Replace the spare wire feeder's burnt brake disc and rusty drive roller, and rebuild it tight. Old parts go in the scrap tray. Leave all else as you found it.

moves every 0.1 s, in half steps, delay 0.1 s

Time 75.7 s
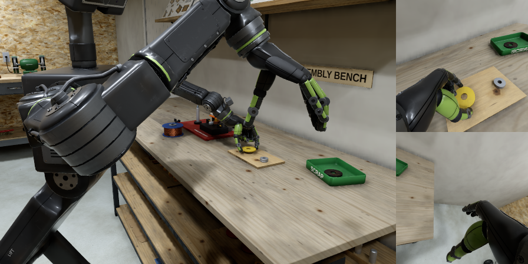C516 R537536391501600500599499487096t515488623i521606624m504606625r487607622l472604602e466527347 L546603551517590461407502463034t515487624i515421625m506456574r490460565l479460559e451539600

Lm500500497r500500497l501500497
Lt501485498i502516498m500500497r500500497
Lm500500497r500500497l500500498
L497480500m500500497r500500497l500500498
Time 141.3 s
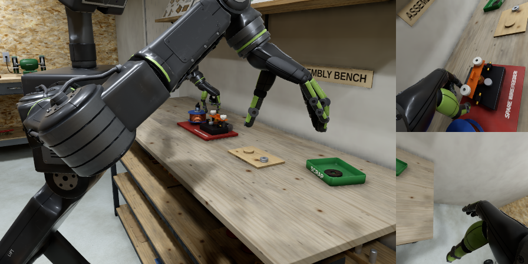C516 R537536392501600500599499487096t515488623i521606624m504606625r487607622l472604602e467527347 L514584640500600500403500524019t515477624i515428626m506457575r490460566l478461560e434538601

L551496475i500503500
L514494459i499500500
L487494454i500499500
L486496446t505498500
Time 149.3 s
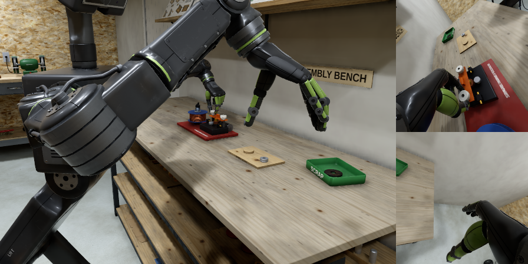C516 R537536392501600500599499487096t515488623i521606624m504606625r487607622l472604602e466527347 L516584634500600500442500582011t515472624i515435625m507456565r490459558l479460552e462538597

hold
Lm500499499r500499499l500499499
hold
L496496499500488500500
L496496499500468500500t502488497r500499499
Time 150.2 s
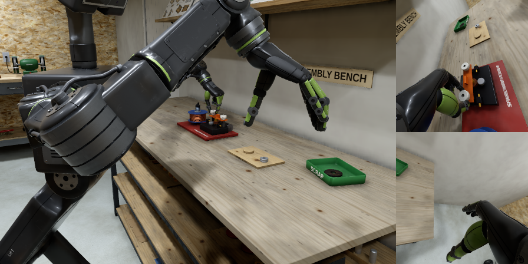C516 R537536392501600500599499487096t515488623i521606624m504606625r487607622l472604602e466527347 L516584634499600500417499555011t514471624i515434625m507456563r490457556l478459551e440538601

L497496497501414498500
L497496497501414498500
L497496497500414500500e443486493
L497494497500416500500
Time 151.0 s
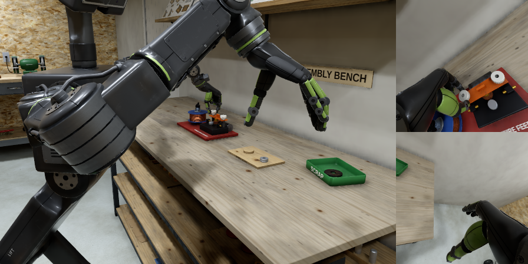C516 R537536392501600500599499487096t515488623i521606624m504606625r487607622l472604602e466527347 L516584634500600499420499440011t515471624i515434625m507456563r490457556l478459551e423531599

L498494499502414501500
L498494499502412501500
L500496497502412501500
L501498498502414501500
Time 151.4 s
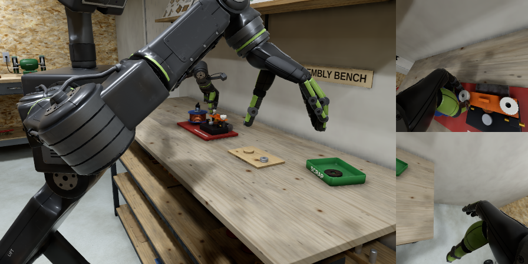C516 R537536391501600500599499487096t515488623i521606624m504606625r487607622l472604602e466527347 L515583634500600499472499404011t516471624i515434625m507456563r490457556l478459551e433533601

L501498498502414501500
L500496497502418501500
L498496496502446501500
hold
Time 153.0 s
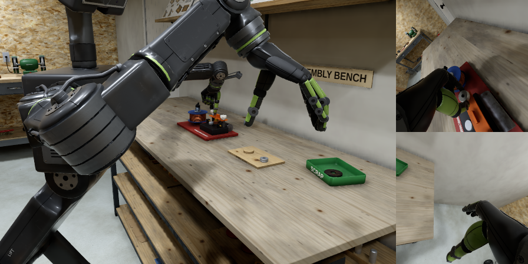C516 R537536392501600500599499487096t515488623i521606624m504606625r487607622l472604602e466527347 L516583634500600500534500406012t514472624i515435625m507456563r490457556l478459551e449537600

L526474507500528500500
L532488509500536500500
L536498510500538500500
L536502510501538498500
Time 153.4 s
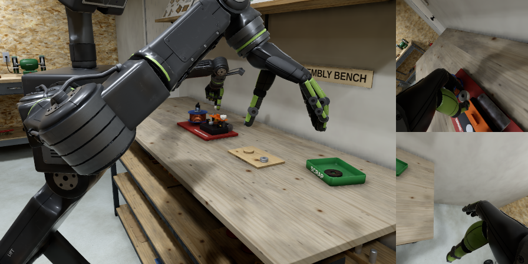C516 R537536392501600500599499487096t515488623i521606624m504606625r487607622l472604602e466527347 L523579637499600500512500401012t514472624i515435625m507456563r490457556l478459551e450537600

L536502510501538498500t502487496
L533500510501538498500
L535502509500538497500
L536506510498538499500
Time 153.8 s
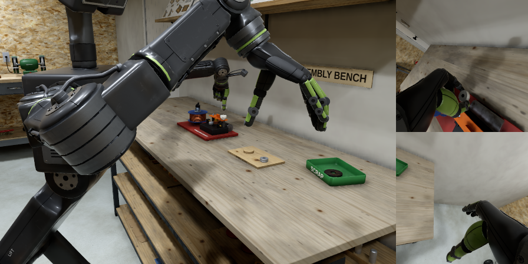C516 R537536392501600500599499487096t515488623i521606624m504606625r487607622l472604602e466527347 L531581639500600500484500401012t515471624i515435625m507456563r490457556l478459551e451538600

L536510510500538500500
L536518510501538498500
L535530512501538498500
L533544510501536498500
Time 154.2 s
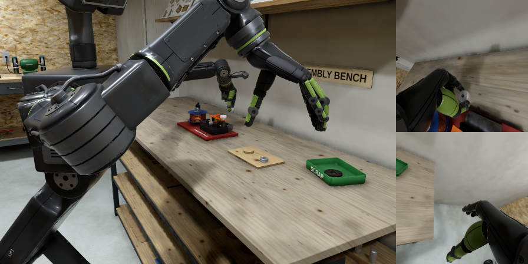C516 R537536392501600500599499487096t515488623i521606624m504606625r487607622l472604602e466527347 L539584642499600500456499410012t515471624i515435625m507456563r490457556l478459551e455539599

L527566508501532498500
L522582506501524498500
L511574502501514498500
L503554500
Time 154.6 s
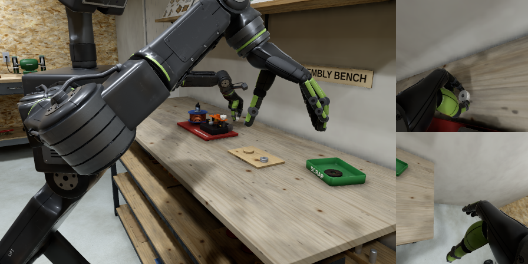C516 R537536392501600500599499487096t515488623i521606624m504606625r487607622l472604602e466527347 L545600644499600500438500421012t515471624i515435625m507456563r490457556l478459551e459542598

L497528500
L496506499498500499500
hold
hold
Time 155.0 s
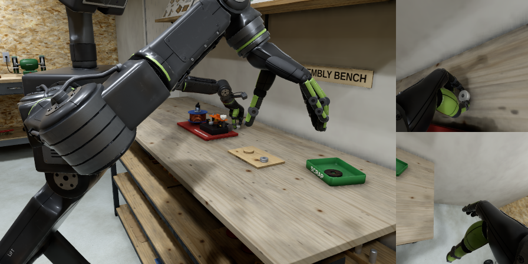C516 R537536392501600500599499487096t515488623i521606624m504606625r487607622l472604602e466527347 L546605644500600500437500422012t515471624i515435625m507456563r490457556l478459551e459543598

L498500499
hold
hold
hold
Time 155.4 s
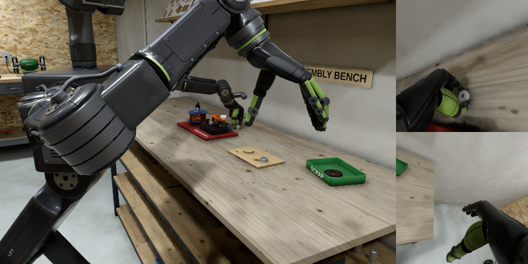C516 R537536391501600500599499487096t515488623i521606624m504606625r487607622l472604602e466527347 L546606644500600500437500422012t515472624i515435625m507456563r490457556l478459551e459543598

L498502499
hold
L497502497
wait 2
L498500499t500491498i502511498
L498498499t500497499i501504499
Lt500501500i500499500
L497494497t500503500i500497500
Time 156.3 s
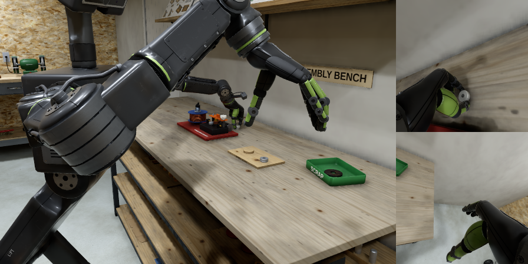C516 R537536392501600500599499487096t515488623i521606624m504606625r487607622l472604602e466527347 L546606644500600500437500422013t515473624i515434625m507456563r490457556l478459551e459544598

L495468493500502500500t500504500i499495500
L492438491500508500500t500508500i500492500m500501505r500500503l500501504
L486426480500518500500t500506500i500494500m500500506r500501504l500501503
L481428470500530500500m500500506r500502507l501502506
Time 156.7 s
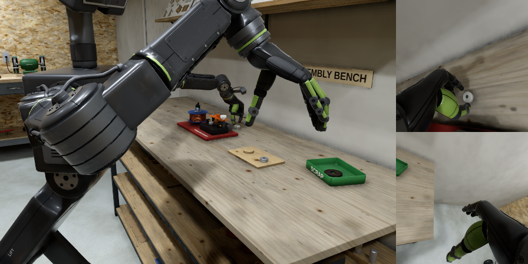C516 R537536392501600500599499487096t515488623i521606624m504606625r487607622l472604602e466527347 L544596642500600500432500426024t515480624i515426625m507456567r490458558l478459553e455540599

L478442465500536500500m500500506r500501504l500500503
L476456463500536500500r500500504l500500503
L478468465500536500500m499500503r500500502l500500502
L478472465498536499500r500500502
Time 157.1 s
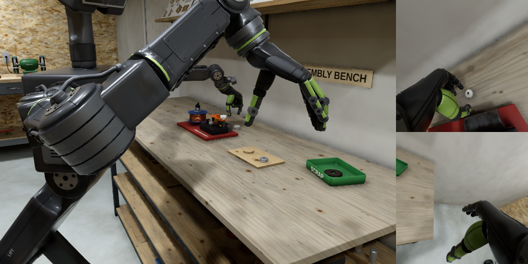C516 R537536392501600500599499487096t515488623i521606624m504606625r487607622l472604602e466527347 L540586635500600501415500447025t515481624i515425625m506456573r490459564l478460558e446536600

L478476465498536499500m500500501r500500502
L476478463500536500500l501500501
L476480463499536502500r500501501
L476480463497536500500
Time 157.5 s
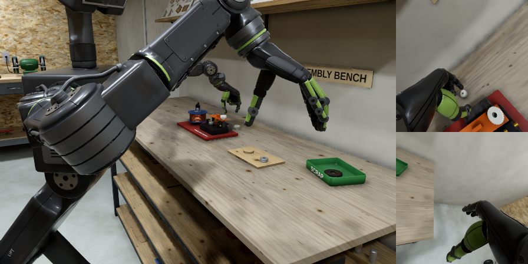C516 R537536392501600500599499487096t515488623i521606624m504606625r487607622l472604602e466527347 L535582627500600500404500472025t515481624i515425625m506456574r490459566l479460559e439532601

L476478463498538499500
L476478466500536500500
L476480466500536500500
L478480465500536500500
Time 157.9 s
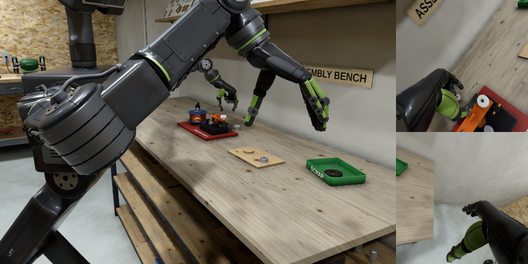C516 R537536392501600500599499487096t515488623i521606624m504606625r487607622l472604602e466527347 L531578621500600500400500495025t515481624i515425625m506456574r490460566l479460559e435531601

L478486465499536502500
L479496466499532502500
L486516477500522500500
L491528486500512500500
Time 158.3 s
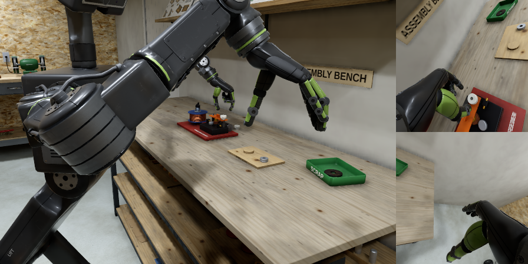C516 R537536392501600500599499487096t515488623i521606624m504606625r487607622l472604602e466527347 L527578613500600500402500521025t515481624i515425625m506456574r490460566l479460559e432531601

L495520493
L497506497
hold
hold
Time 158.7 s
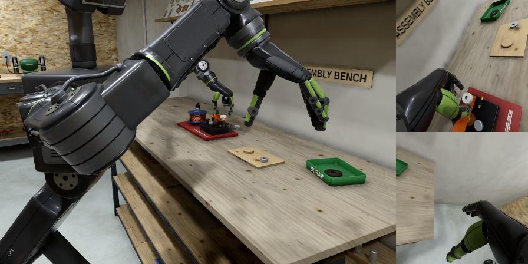C516 R537536392501600500599499487096t515488623i521606624m504606625r487607622l472604602e466527347 L526581613500600500403500523025t515481624i515425625m506456574r490460566l479460559e431531601

L497514500t500496500i500504500
L497528500t500497500
L499520502t500497500
L497504500500502500500t500496500i500505499
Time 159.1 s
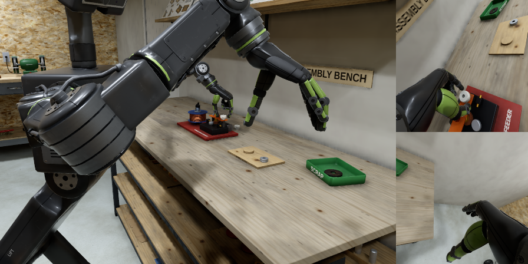C516 R537536392501600500599499487096t515488623i521606624m504606625r487607622l472604602e466527347 L526585613500600500403500523021t515478624i515429625m506456574r490460566l479460559e432531601

L486498501t500499500i500501500
L476496506t500497499i500505499
L479496524t500501500i500499500
L494498537i500504500
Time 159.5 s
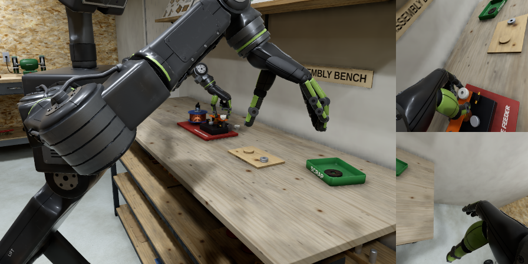C516 R537536391501600500599499487096t515488623i521606624m504606625r487607622l472604602e466527347 L524585615500600500403500524020t515475624i515424626m506456574r490460566l479460559e430531600

L528498522
L559498487i500506500
L537498466i500501500
L499496459
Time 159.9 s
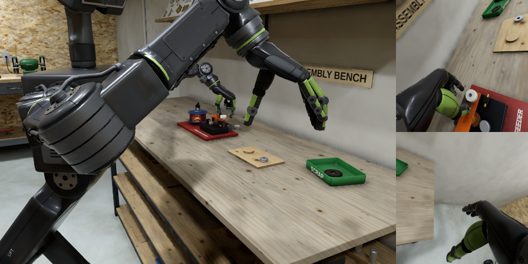C516 R537536392501600500599499487096t515488623i521606624m504606625r487607622l472604602e466527347 L531586616499600500403499524021t513479624i515431626m506456574r490460566l479460559e437533601

L485494450t502497500e472496499
L485496447498500499500t507496501
L464496471t509492500
L441498507t505492500
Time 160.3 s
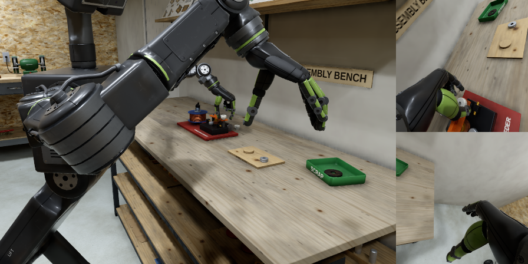C516 R536536391501600500599499487096t515488623i521606624m504606625r487607622l472604602e466527347 L526585608500600500403500524020t515478625i515430626m506456574r490460566l479460559e430531600

L461498530t500498500
L500498537t498501500
L512498547
L509498553
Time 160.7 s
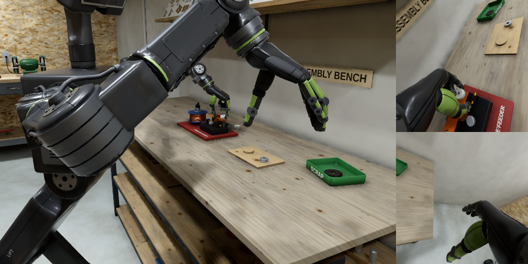C516 R537536391501600500599499487096t515488623i521606624m504606625r487607622l472604602e466527347 L524585614500600499403500525022t515476625i516423626m506456574r490460566l479460559e430532600

L532500528i499508499
L556498490i500507499
L536496465i500501499
L499496459i500499500
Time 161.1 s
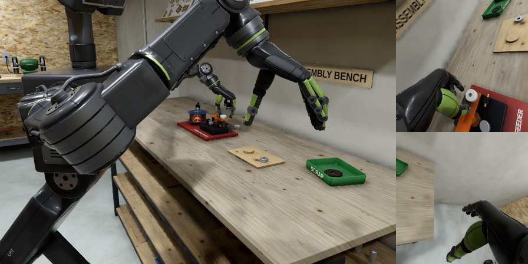C516 R537536392501600500599499487096t515488623i521606624m504606625r487607622l472604602e466527347 L531585616499600500403500524020t513479625i515431625m506456574r490460566l479460559e437534601

L487494451
L488496447t507496500
L463496470t509492500
L439496506t506491499
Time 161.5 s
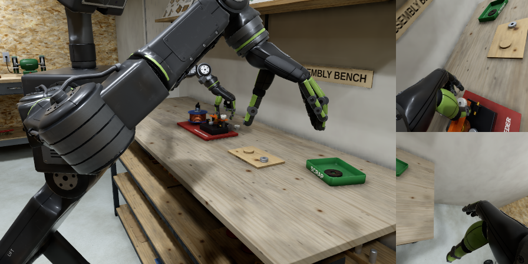C516 R537536391501600500599499487096t515488623i521606624m504606625r487607622l472604602e466527347 L526585608500600500403500524020t515478625i515430626m506456574r490460566l479460559e430531600

L461498530t501498500
L498498538t499501500
L512498547t498502500
L511500555
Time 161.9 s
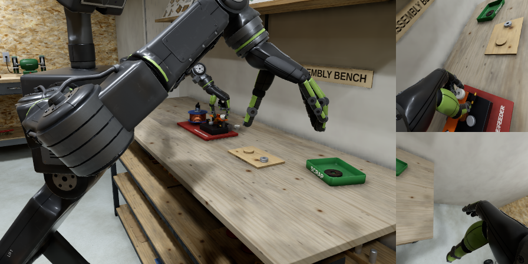C516 R537536391501600500599499487096t515488623i521606624m504606625r487607622l472604602e466527347 L524585614500600499403500525022t516476624i516423626m506456574r490460566l479460559e430531600

L533500529i499508499
L557498489i500507499
L536496465i500502500
L499496459t499498500i500499500
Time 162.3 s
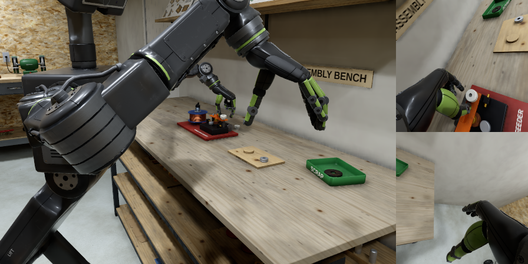C516 R537536392501600500599499487096t515488623i521606624m504606625r487607622l472604602e466527347 L531585616500600500403500524021t513479624i515431625m506456574r490460566l479460559e437533601

L485496450
L485496447t507496500
L463496470t509492500e460492497
L441496507t506491499e446496495
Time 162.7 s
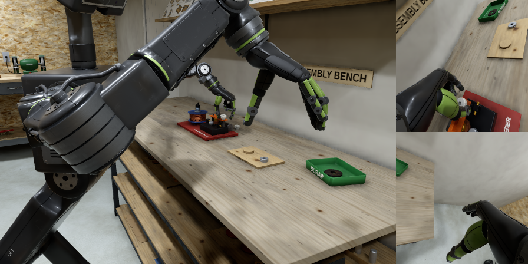C516 R537536391501600500599499487096t515488623i521606624m504606625r487607622l472604602e466527347 L526585608500600500403500524020t515478625i515430625m506456574r490460566l479460559e430531600

L461498530t500498500
L500498537t498501500
L512500547
L509500553i499504499
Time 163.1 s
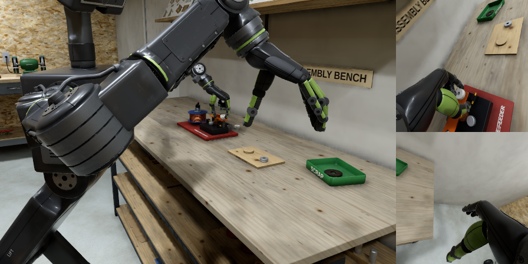C516 R537536391501600500599499487096t515488623i521606624m504606625r487607622l472604602e466527347 L524585614500600499403500525021t515476624i515423626m506456574r490460566l479460559e430532600

L532500528i499508499
L557498489i500507499
L536496465i500501500
L499496462
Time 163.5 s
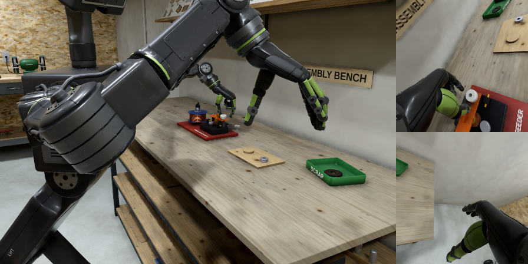C516 R537536392501600500599499487096t515488623i521606624m504606625r487607622l472604602e466527347 L531585616499600500403500524020t513479624i515431625m506456574r490460566l479460559e437534601

L485494471
Lt507496500i500499500
Lt508495500
Lt508493499
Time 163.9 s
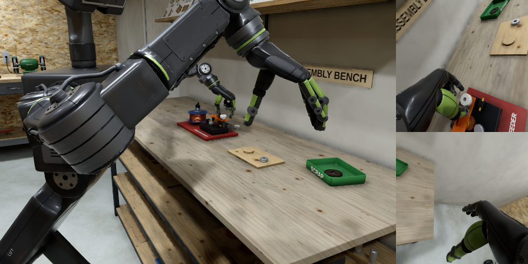C516 R536535392501600500599499488096t515488623i521606624m504606625r487607622l472604602e466527347 L529585613500600500403500524023t511481625i515430625m506456574r490460566l479460559e434533601

Lt508492499
L502496483t507491499
L502496462t506489499
L485496463
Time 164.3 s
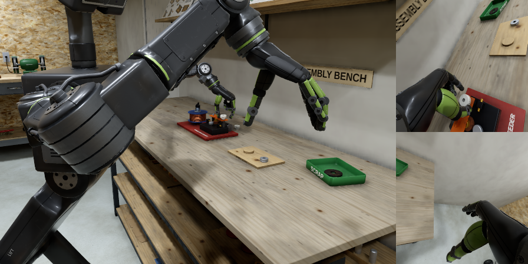C516 R536535392501600500599499487096t515488623i521606624m504606625r487607622l472604602e466527347 L529585610500600500403500524023t518481625i515430625m506456574r490460566l479460559e433533601

L448496492t502489498
L443498522t498500500
L480498535t496504500
L510498540t496505501
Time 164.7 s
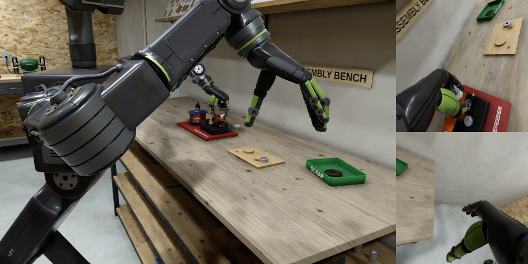C516 R536535391501600500599499487096t515488623i521606624m504606625r487607622l472604602e466527347 L522585611500600499403500525016t517473624i516428625m506456574r490460566l479460559e427531600

L511498555
L520500544i499507499
L549500508i500509499
L551496475i500503500
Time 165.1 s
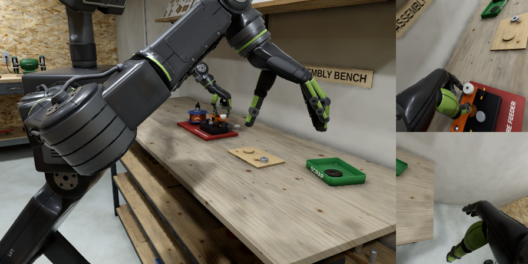C516 R537535392501600500599499488096t515488623i521606624m504606625r487607622l472604602e467527347 L528585618500600499403500524020t516478625i515430625m506456574r490460566l479460559e435533601

L516494461i500500501
L490494454i500499500
L489496445
L477496456t509494500
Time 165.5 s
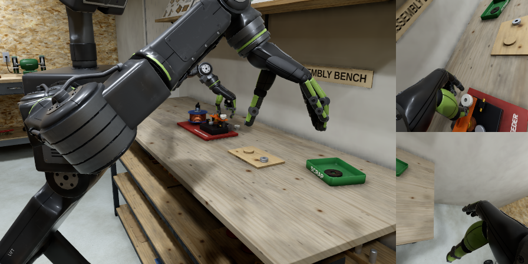C516 R537535392501600500599499488096t515488623i521606624m504606625r487607622l472604602e466527347 L529585610500600500403500524026t509484625i515430625m506456574r490460566l479460559e433532601

L447496488t509490499
L446498519t503495499
L483498535t499500500
L509500542
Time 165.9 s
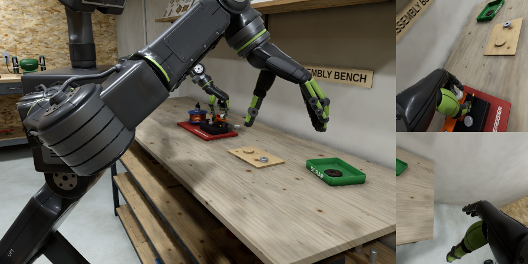C516 R536536391501600500599499487096t515488623i521606624m504606625r487607622l472604602e466527347 L522584611500600499403500525018t517475624i516428625m506456574r490460566l479460559e427531600

L508500555
L519500543t499501500i499506500
L549500508i499509499
L551496475i499503500
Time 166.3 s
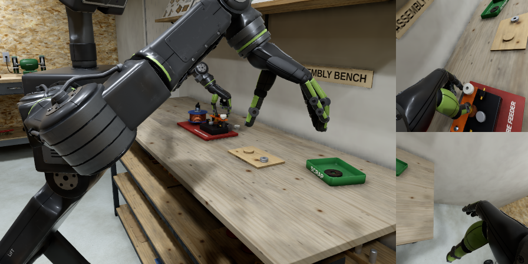C516 R537535392501600500599499488096t515488623i521606624m504606625r487607622l472604602e466527347 L528585618500600499403500524020t516478624i515430625m506456574r490460566l479460559e435533601

L516496461
L488496455i500499500
L488496444t505497500e479500500
L477494456t508494500
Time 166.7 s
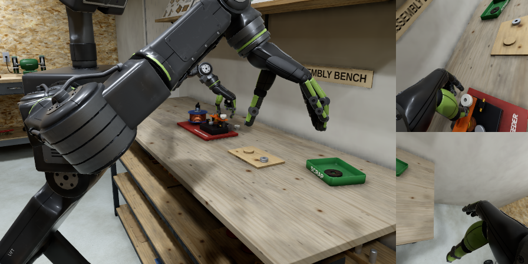C516 R537535392501600500599499488096t515488623i521606624m504606625r487607622l472604602e466527347 L529585610499600500403499524026t510484625i515430625m507456574r490460566l479460559e433533601

L448496489t508490500
L446498522t502496500
L481498534t499500500
L509498542
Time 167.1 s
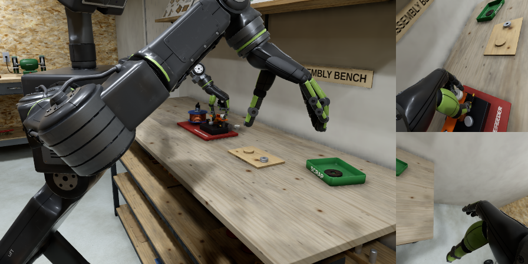C516 R536536391501600500599499487096t515488623i521606624m504606625r487607622l472604602e466527347 L522584611500600499403500525019t516476625i516428626m506456574r490460566l479460559e427532600

L508500555
L519500543i499507499
L549498508i500509499
L551496475i500503500
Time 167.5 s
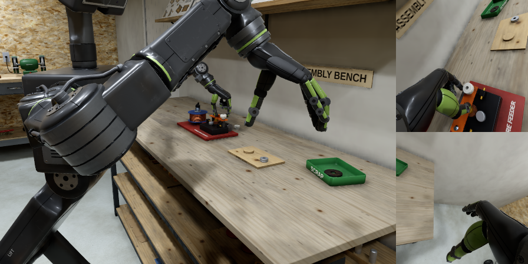C516 R537535392501600500599499488096t515488623i521606624m504606625r487607622l472604602e467527347 L528585618500600499403500524020t516478625i515430625m506456574r490460566l479460559e435534601

L516496461i501500500
L490496454i500499500
L488496444
L477496456t508494500
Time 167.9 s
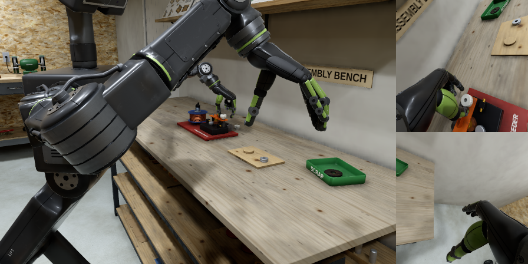C516 R537535392501600500599499488096t515488623i521606624m504606625r487607622l472604602e466527347 L529585610499600500403499524026t509484625i515430625m506456574r490460566l479460559e433533601

L448496489t508490499
L445498521t503496499
L481498534t499500500
L509498542
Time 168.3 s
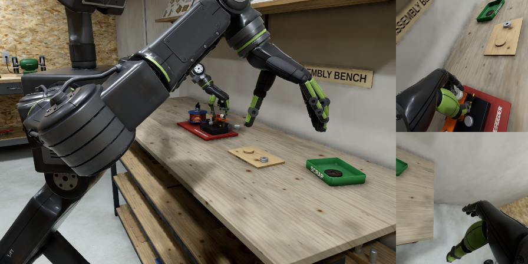C516 R536536391501600500599499487096t515488623i521606624m504606625r487607622l472604602e466527347 L522584611500600499403500525019t516476624i516428626m506456574r490460566l479460559e427531600

L508498555
L519500543i499507499
L549500508i500509499
L544496477i500503500
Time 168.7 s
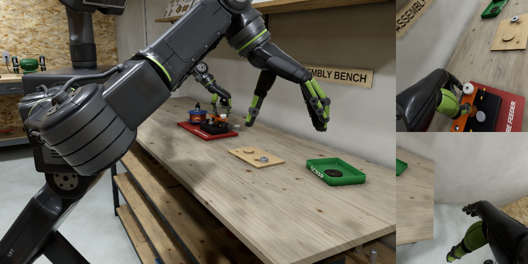C516 R537535392501600500599499488096t515488623i521606624m504606625r487607622l472604602e467527347 L528585618500600499403500524020t515478625i515430625m506456574r490460566l479460559e435534601

L498496466i500500501
L468496472i500499500
L475496483t502499500
hold
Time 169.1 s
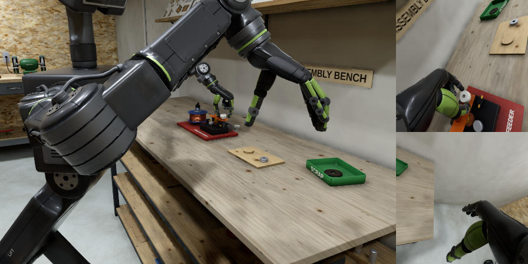C516 R537536391501600500599499487096t515488623i521606624m504606625r487607622l472604602e466527347 L526584613500600500403500524019t514477624i515430625m506456574r490460566l479460559e431532601

hold
hold
hold
L486496501
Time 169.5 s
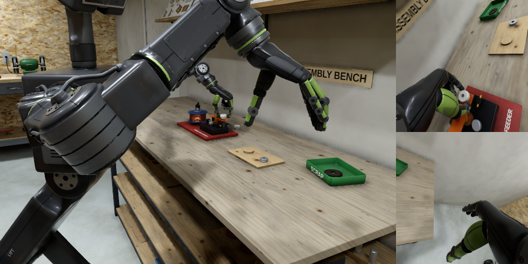C516 R537536392501600500599499487096t515488623i521606624m504606625r487607622l472604602e466527347 L526585613500600500403500524019t515477624i515430625m506456574r490460566l479460559e432532601

L475496507
L479496524
L496498539
L530498521i500508499
